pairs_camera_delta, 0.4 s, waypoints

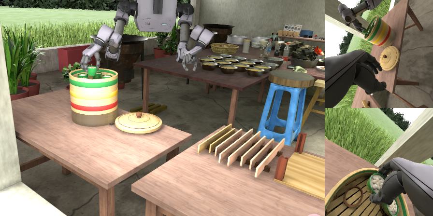R -397 -221 1647, -6 94 35, -74 20 -65, 53, tips 15 12 125, 23 80 126, 5 79 125, -12 43 56, -28 40 51. L 170 -238 1783, 2 100 1, 97 -2 22, 32, tips 15 -23 124, 23 -70 125, 5 -70 126, -11 -40 66, -27 -37 59. Base. Camera 711, 5 -94 -35

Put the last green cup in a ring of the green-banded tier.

R: position x=+37 y=+54 z=+19 grip=-14 thumb thumb_x=+1 thumb_y=+19 thumb_z=-2 index index_x=-1 index_y=-10 index_z=-1 middle middle_x=+0 middle_y=-9 middle_z=-2 ring ring_x=+0 ring_y=+0 ring_z=+0 little little_x=+0 little_y=-1 little_z=+1 | L: position x=+0 y=+0 z=+0 rotation rx=+0.0 ry=+0.0 rz=+0.1 grip=-1 thumb thumb_x=+0 thumb_y=+0 thumb_z=+0 index index_x=+0 index_y=+0 index_z=+0 middle middle_x=+0 middle_y=+0 middle_z=+0 ring ring_x=+0 ring_y=+0 ring_z=+0 little little_x=+0 little_y=+0 little_z=-1 | base forward=+0 left=+0 turn_left=+0.0
